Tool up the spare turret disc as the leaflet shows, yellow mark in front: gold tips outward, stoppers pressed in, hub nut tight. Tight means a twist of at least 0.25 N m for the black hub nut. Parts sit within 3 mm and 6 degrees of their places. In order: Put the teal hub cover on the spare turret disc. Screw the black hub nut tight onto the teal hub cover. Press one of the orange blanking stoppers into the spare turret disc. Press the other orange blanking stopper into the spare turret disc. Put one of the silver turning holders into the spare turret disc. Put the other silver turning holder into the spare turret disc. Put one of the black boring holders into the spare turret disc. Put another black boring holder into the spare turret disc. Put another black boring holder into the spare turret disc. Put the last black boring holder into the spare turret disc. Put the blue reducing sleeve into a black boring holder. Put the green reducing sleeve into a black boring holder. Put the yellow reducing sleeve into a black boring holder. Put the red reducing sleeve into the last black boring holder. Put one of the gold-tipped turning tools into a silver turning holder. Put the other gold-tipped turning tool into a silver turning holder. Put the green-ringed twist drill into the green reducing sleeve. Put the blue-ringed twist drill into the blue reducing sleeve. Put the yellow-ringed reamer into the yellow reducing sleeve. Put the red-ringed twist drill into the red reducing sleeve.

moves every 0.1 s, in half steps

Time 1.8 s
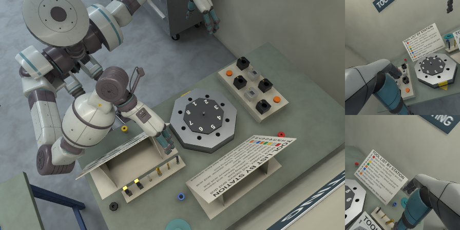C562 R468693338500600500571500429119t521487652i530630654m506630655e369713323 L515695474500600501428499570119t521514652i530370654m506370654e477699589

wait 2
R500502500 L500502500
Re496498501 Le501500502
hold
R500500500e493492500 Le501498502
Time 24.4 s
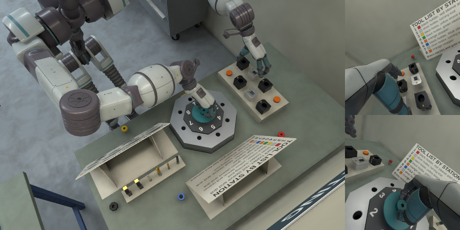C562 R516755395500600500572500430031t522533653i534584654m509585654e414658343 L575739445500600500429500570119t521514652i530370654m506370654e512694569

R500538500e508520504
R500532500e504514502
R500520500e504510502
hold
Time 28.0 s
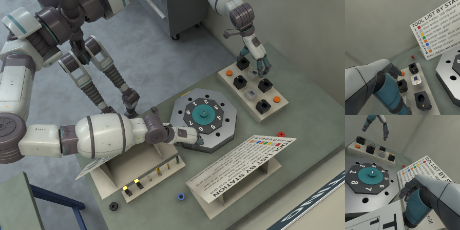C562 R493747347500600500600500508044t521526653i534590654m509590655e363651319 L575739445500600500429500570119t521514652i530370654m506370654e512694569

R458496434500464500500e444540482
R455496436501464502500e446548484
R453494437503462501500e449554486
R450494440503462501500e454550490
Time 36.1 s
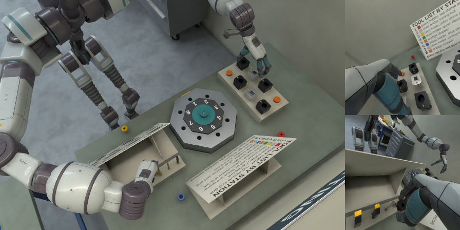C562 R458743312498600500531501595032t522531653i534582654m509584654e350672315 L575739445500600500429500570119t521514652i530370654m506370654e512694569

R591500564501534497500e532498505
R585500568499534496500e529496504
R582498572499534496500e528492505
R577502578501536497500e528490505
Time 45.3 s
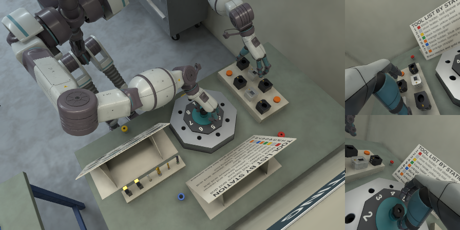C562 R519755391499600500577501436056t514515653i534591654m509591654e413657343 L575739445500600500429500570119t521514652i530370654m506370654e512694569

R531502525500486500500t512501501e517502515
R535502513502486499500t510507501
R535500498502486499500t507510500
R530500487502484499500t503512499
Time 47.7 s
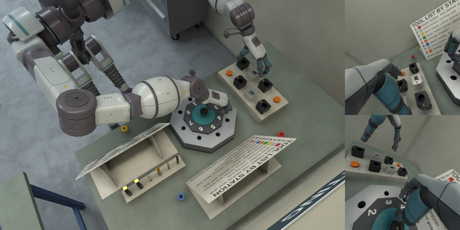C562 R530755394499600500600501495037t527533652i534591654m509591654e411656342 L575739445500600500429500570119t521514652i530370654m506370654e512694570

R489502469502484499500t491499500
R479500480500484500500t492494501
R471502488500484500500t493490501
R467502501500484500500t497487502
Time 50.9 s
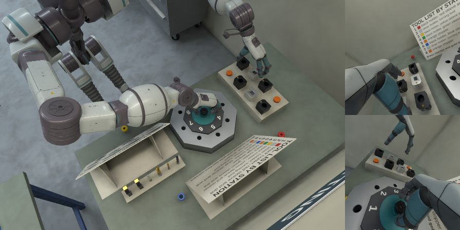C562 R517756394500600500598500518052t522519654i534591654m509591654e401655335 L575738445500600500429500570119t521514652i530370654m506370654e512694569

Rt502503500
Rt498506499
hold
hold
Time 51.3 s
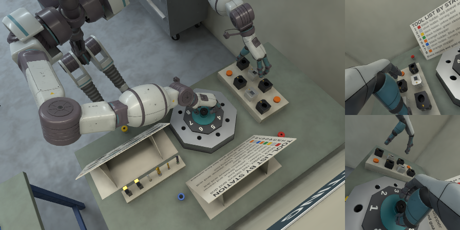C562 R517756394499600501598501517047t522524653i534591654m509591654e401655334 L575739445500600500429500570119t521514652i530370654m506370654e512694569

R498498501500494500500i500499500m500498500
R498498501500490500500t500504500i500496500m500495500
R500500500500488500500t500504500
R502502499500488500500t500504500i500496500m500495500
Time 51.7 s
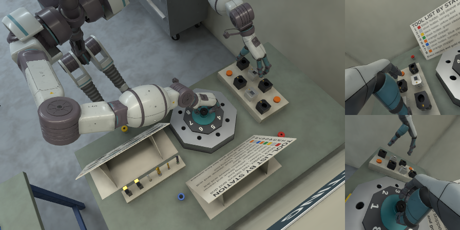C562 R517756394499600500597501524040t522527653i534587654m509587654e401654334 L575739445500600500429500570119t521514652i530370654m506370654e512694569

Rt500504500i500496500m500495500
R500500500500500500500t499499500i500496500m500495500
R498500501500516500500i500496500m500495500
R498500501500530500500i500496500m499500500e506492506
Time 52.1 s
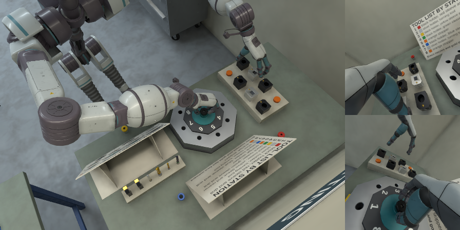C562 R517756394499600500598501519036t521527653i534583654m509583655e401655334 L575739445500600500429500570119t521514652i530370654m506370654e512694569

R500500500500536500500t500507499i499499500m499497499
R500502500500538500500t501518496i498494498m499492497
R500502500500538500500t503528493i498489497m500487495
R500500500498538501500t504528492i498488496m500486494
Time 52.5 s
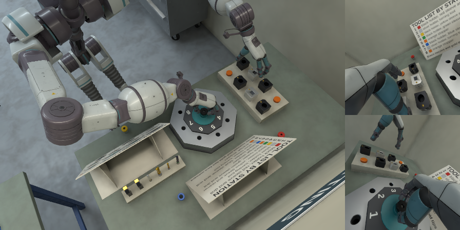C562 R517756395499600501600501491031t518530652i534581654m509582654e402656335 L575739445500600500429500570119t521514652i530370654m506370654e512694569

R500500500498538501500t506528492i498487496m499485494e517504510
R500500500500538500500t507528492m499484494
R499500498499540498500t509528492
R499502498497538499500e523504516
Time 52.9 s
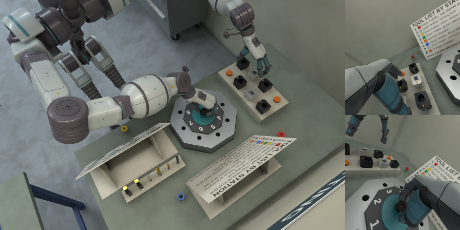C562 R517756395500600501593500464030t516531652i534580654m510583654e405658337 L575739445500600500429500570119t521514652i530370654m506370654e512694569

R500502500498524501500
hold
Rt512529492i498489497
hold
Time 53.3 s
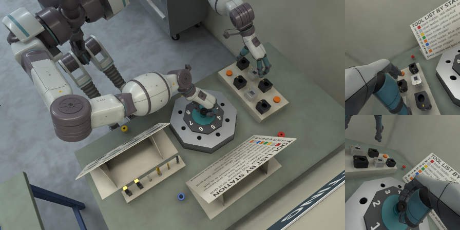C562 R517756395500600501591501459030t515531652i534580654m510583655e407658338 L575739445500600500429500570119t521514652i530370654m506370654e512694569

R499502498500504500500t514529492
R499502498500516500500
R499502498500530500500
R500502500500536500500e525502519
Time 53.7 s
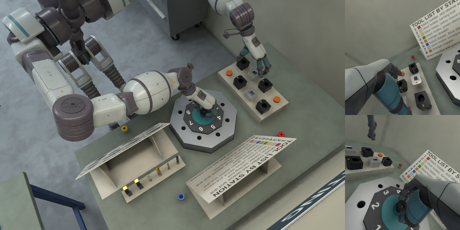C562 R517756395500600501585500448030t516531652i534580654m510583655e409659339 L575739445500600500429500570119t521514652i530370654m506370654e512694569

R500502500498534501500t515529492m498483493
R500502500498522501500
hold
Rt518529492
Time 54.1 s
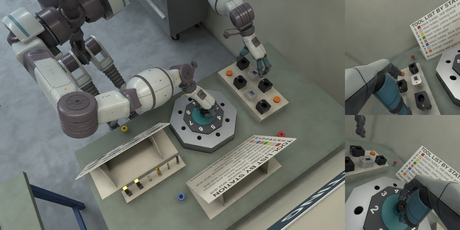C562 R517756395500600500579500439029t515532652i535580654m508582654e412659341 L575739445500600500429500570119t521514652i530370654m506370654e512694569

hold
Rt514522495i497491497m500487495
Rt505507499i499497499m500496499
Rt500499500i500501500m499500500
Rm500501500
Rt501500500i500501500
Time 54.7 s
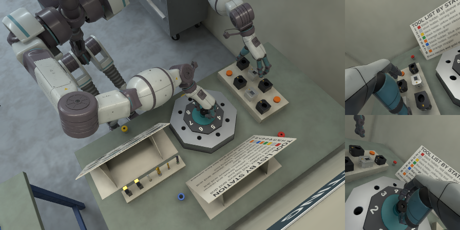C562 R517756395500600500578500438033t514529652i535582654m508584655e412659342 L575739445500600500429500570119t521514652i530370654m506370654e512694569

Rt501500500m500501500
Rt501497500i500503500m500503500
Rt503494500i499508500m500507500
Rt506493501i499510500
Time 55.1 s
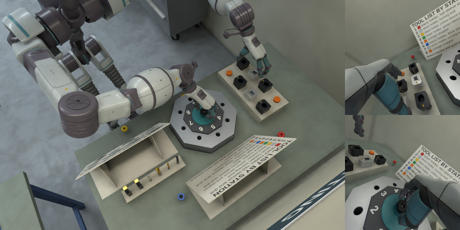C562 R517756395500600500578500437043t516525652i535588654m508589655e412659342 L575739445500600500429500570119t521514652i530370654m506370654e512694569

Rt505497501i499506501
Rt504500501
Rt502502500 Li501500500
Ri500499500 Li502500500m501500500
Li503500500m502500500
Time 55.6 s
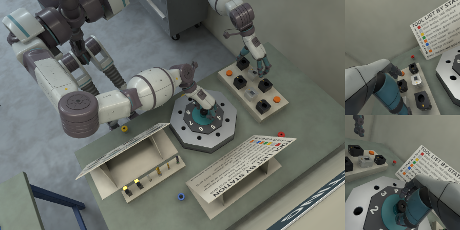C562 R517756395500600500578500437047t521524653i534592655m508591655e412659342 L575739445500600500429500570119t521514652i531371654m506370654e512694569

Rm501500500 Lm503500500
hold
hold
hold
hold
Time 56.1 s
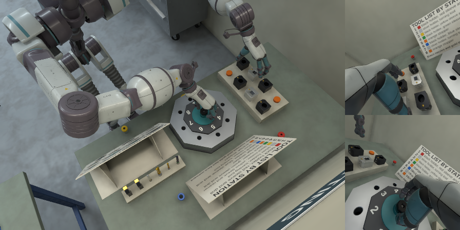C562 R517756395500600500578500437046t521525653i534591655m509591655e412659342 L575739445500600500429500570119t521514652i533371654m509370654e512694569

R500484500 L512496492500504500500t500498501i501505501m500502500
R499466496 L527490479500510500500t500495501i501508501m500506500
R498456482500498500500 L546480464500518500500t500492501i500510500m500509500
R495456465501492502500e468466481 L560474450500524500500t500490501i500510500m500510500
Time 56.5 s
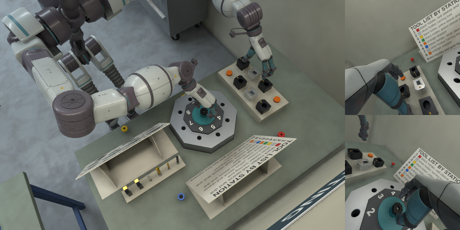C562 R516749392500600500579500438046t521525653i534591655m509591655e410656341 L582736440500600500436500577109t521508653i534381655m509377654e515697563

R492456438501486502500e450468469 L571470440500530500500t500489501i500510500m500510500
R489458416500482500500e433474458 L577470439499532498500i500510500m500510500
R486464404502478499500e423484453 L579474438501530497500i500510500m500511500
R485460399502478499500e419482455 L579480438501530497500t500498498i500510500m500511500
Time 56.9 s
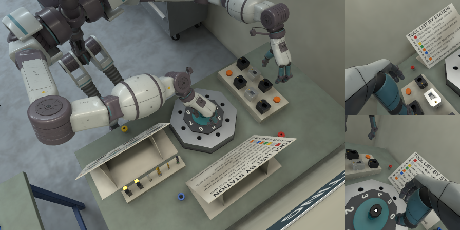C562 R514740374499600500587501450046t521525653i534591655m509591655e397650333 L598730427499600500455500589085t522498654i534394655m509391654e522702541

R481460400502478499500e420484460 L570502443501528497500t500495499i500511500m500511500
R477458402500476500500e421484464 L561526452501524497500t500491500i500511500m500511500
R466454407499476498500e414482466 L548550463501518497500t500490500i500511500m500511500
R454458413502476499500e410490466 L530574477501512497500t500489500i500505500m500511500
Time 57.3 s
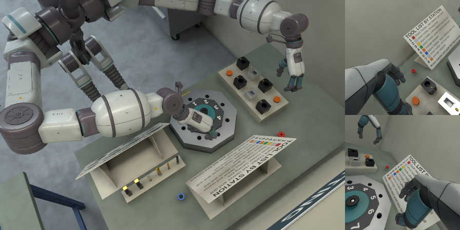C562 R508732354500600500594500466046t521525653i534591655m509591655e380646325 L610737417499600500471500596061t522488653i534408655m509405654e526703519

R440456422502476499500e404494468 L517588489t500490500i500505500m500505500
R432450430500474500500e403490474 L508586497t500489500i500503500m500505500
R419456444500474500500e398492477 L500586500499500498500t500489500
R414458454500476500500e396496481 L499580503t500493499i500505499m500505499
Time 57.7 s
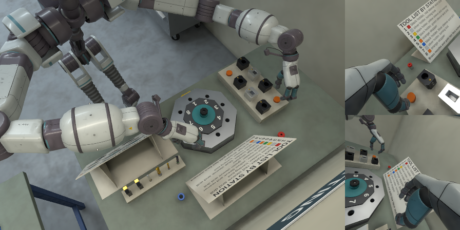C562 R492722340501600499599499484046t521525653i534591655m509591655e359645319 L611755416500600500473500596043t522475653i534412655m509412654e524710516

R408458463501478502500e393500485 L501562502t499500500i500501500m500501500
R404462468501478502500e394504489 L500544500t500499500
R405460470501478502500 L500518500500500500500t500493499i500502500m500502500
R407466473501480502500 Lt500498500i500499500m500499500
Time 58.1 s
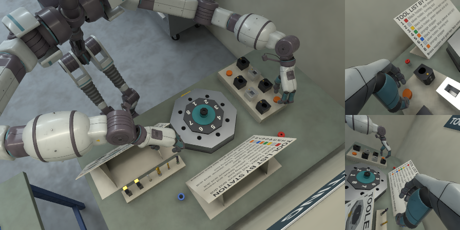C562 R472713333501600499600499501046t521525653i534591655m509591655e336645317 L611763416500600500473500596036t522470653i534414654m509414654e523713515

R422478480501482502500
R441490484502486503500 L500500500
R467506491502492503500e472506502 L502502499t500501500
R488520496
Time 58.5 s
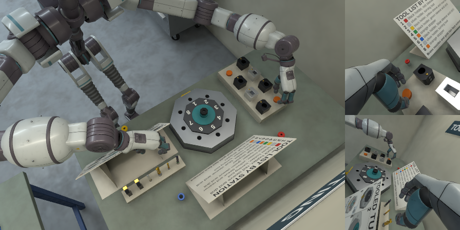C562 R461712330501600500600499509046t521525653i534591655m509591655e322649317 L611763416500600500473500596040t521472653i534412654m509412654e523713515

R497518499
hold
hold
hold
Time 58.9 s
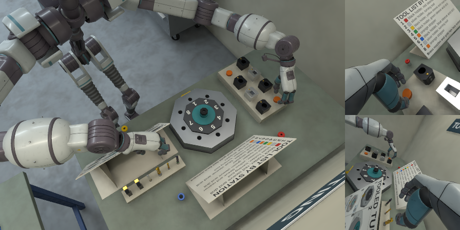C562 R461714330500600500600500509046t521525653i534591655m509591655e322649317 L611763416500600500473500596040t521472653i534412654m509412654e523713515

hold
hold
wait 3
L498514501
L498526501
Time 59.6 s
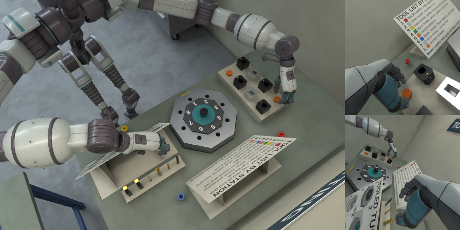C562 R461714330500600500600500509046t521525653i534591655m509591655e322649317 L611764416500600500473500596040t521472653i534412654m509412654e523714515

L498530501
L500522500
L500514500
hold
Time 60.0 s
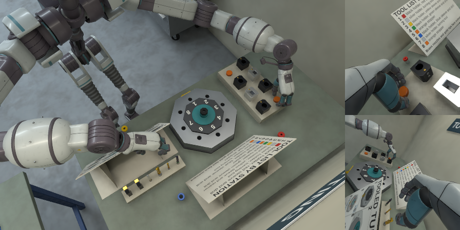C562 R461714330500600500600500509046t521525653i534591655m509591655e322649317 L611769416500600500473500596040t521472653i534412654m509412654e522716515

hold
Lt500498500i500501500m500501500
Lt500495500i500505500m500505500
hold
Lt500496500i500505500m500505500
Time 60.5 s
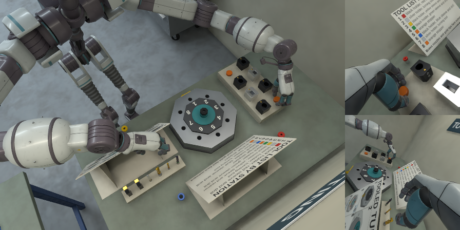C562 R461714330500600500600500509046t521525653i534591655m509591655e322649317 L611769416500600500473500596031t521468653i534417655m509416654e522716515

Lt500496500i500505500m500505500
Li500505500m500505500
Lt500501500i500501500m501500500
Lt500497499i500501499m500501499
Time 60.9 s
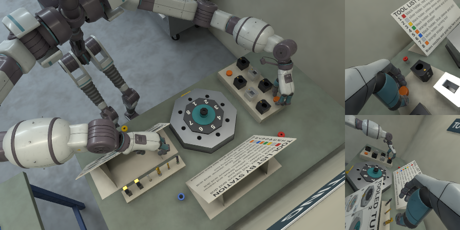C562 R461714330500600500600500509046t521525653i534591655m509591655e322649317 L611769416500600500473500596029t521468653i534420655m509419655e522716515

Lt501492498i499502499m500502498
Lt501490498i499503499m500504499
hold
Li500504499m500504499
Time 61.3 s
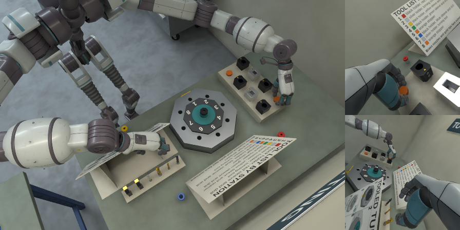C562 R461714330500600500600500509046t521525653i534591655m509591655e322649317 L611769416500600500473500596026t522466653i533419654m509419655e522716515

hold
hold
L500484500
L498466501
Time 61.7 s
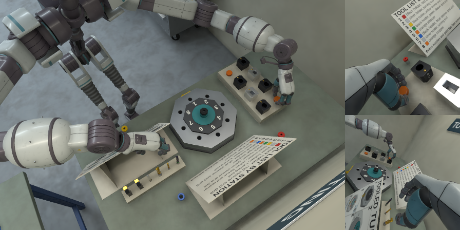C562 R461714330500600500600500509046t521525653i534591655m509591655e322649317 L611767416500600500473500596026t522466653i534420654m509419654e522715515

L497444499
L489432495501502502500
L474430483501510502500e509472503
L458440473500518500500
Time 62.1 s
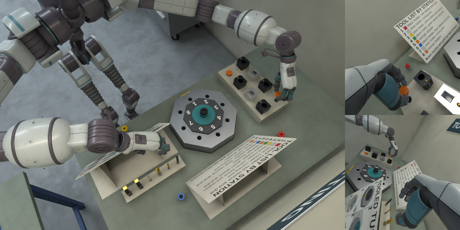C562 R461714330500600500600500509046t521525653i534591655m509591655e322649317 L607753414500600500477500597026t522466653i534420654m509419654e524711517

L436462461500524500500
L420482453500530500500
L411498447501534502500
L411504447501536502500
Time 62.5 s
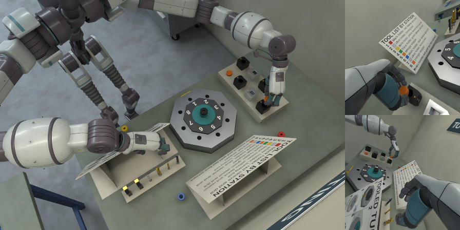C562 R461714330500600500600500509046t521525653i534591655m509591655e322649317 L590750404500600500499500600026t522466653i534420654m509419654e524712516

L410506445501536502500e496510476
L409506443499536503500e497510473
L410504445499536503500e495512467
L407506444499536503500e494514463
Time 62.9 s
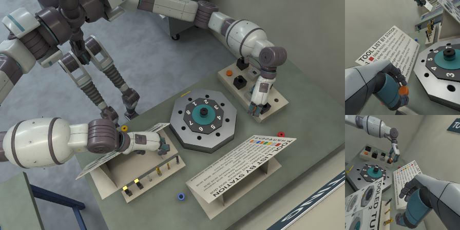C562 R461714330500600500600500509046t521525653i534591655m509591655e322649317 L571751393500600500526500597026t522466653i534420654m509419654e523714510

L409506443501536502500
L409506443500534500500
L409506443500534500500
L408504446501536502500
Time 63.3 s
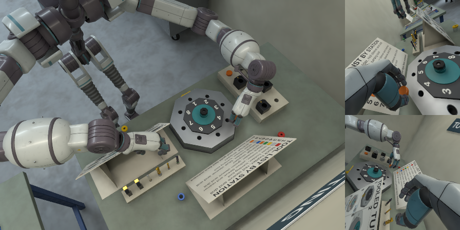C562 R461714330500600500600500509046t521525653i534591655m509591655e322649317 L551752381501600500550499587026t522466653i534420654m509419654e521717501

L411504446499534503500
L417506448499532503500e491506448
L433520458501526502500
L451530470500520500500
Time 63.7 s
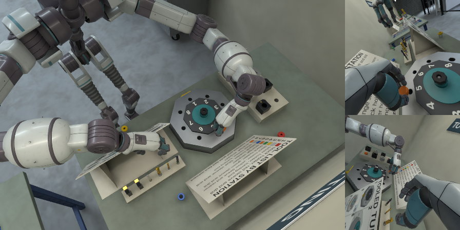C562 R461714330500600500600500509046t521525653i534591655m509591655e322649317 L535754371500600500567500574026t522466653i534420654m509419654e519719491

L473536485
L488532493501504502500
L500520500
hold
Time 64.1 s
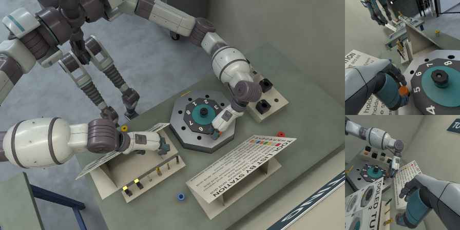C562 R461714330500600500600500509046t521525653i534591655m509591655e322649317 L533760370500600501570500572026t522466653i534420654m509419654e517722488

L500500500
hold
hold
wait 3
L500504500
